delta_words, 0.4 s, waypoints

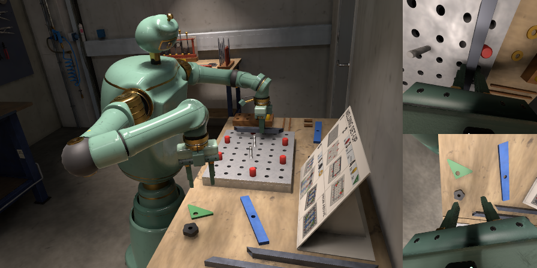R -51 505 761, 1 100 0, 100 -1 8, 50. L 213 599 1280, 0 100 0, 29 0 96, 20. Base. Camera 674, -4 42 91, 99 10 0

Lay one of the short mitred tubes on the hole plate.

R right 0 L down 10 away 1 close 10 B500500500
